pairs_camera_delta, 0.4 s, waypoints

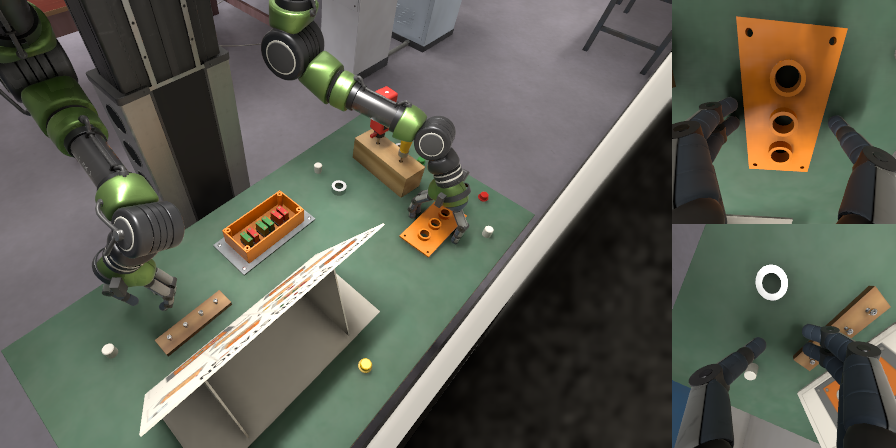R -355 142 738, -6 61 79, 100 0 7, 40, tips 0 -29 145, 12 28 146, -12 28 146. L 239 1 946, -6 61 79, 73 57 -38, 100, tips 0 59 145, 12 -58 147, -12 -58 147. Base. Camera 1604, 6 -61 -79

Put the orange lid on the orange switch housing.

R: position x=+0 y=+0 z=+0 grip=+1 thumb thumb_x=+0 thumb_y=-1 thumb_z=+0 index index_x=+0 index_y=+0 index_z=+0 middle middle_x=+0 middle_y=+0 middle_z=+0 | L: position x=+0 y=+0 z=+0 grip=-35 thumb thumb_x=+0 thumb_y=-20 thumb_z=+0 index index_x=+0 index_y=+17 index_z=+0 middle middle_x=+0 middle_y=+17 middle_z=+0 | base forward=+0 left=+0 turn_left=+0.0
